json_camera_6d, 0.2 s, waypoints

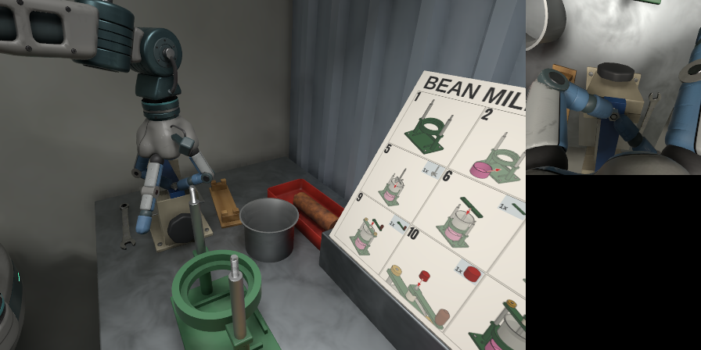R -169 38 601, 2 88 48, -98 -7 16, 10, tips 0 -14 128, 124 0 138, 0 15 128, -124 0 138. Base. Camera 431, -2 -88 -48
{"arm": {"position": [-0.169, 0.038, 0.601], "rotation": [-0.173, 0.472, -0.865, -0.985, -0.068, 0.160], "gripper": 0.010, "thumb": [0.000, -0.014, 0.128], "index": [0.124, 0.000, 0.138], "middle": [0.000, 0.015, 0.128], "ring": [-0.124, 0.000, 0.138]}, "base": [0.000, 0.000, 0.000]}

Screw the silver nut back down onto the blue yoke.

{"arm": {"position": [-0.169, 0.038, 0.600], "rotation": [-0.622, 0.382, -0.684, -0.783, -0.285, 0.553], "gripper": 0.000, "thumb": [0.000, -0.011, 0.124], "index": [0.117, 0.000, 0.144], "middle": [0.000, 0.009, 0.122], "ring": [-0.118, 0.000, 0.143]}, "base": [0.001, 0.000, -0.001]}
